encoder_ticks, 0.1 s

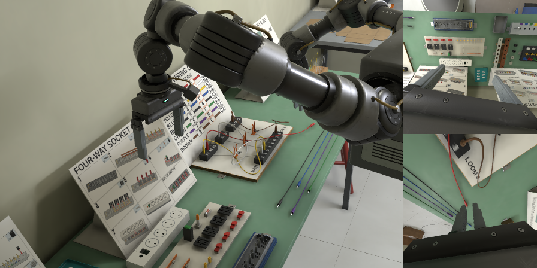R joints 93 32 -126 81 -68 -7 -121, 578 -410 115, 7 -33 -94, 98 -13 12, 15. L joints 150 52 -142 103 -83 32 128, 450 470 429, 0 0 -100, 0 100 0, 110. Torso joints 803. Base. Camera -252 1170 998, 56 -67 -49, -78 -62 -5
3112,2414,610,2970,1273,1963,668,15,3752,2635,430,3224,1106,2410,3499,110,803,0,0,2048

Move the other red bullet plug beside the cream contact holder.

3103,2413,567,2959,1269,1944,589,15,3752,2635,430,3224,1106,2410,3499,110,803,0,0,2048
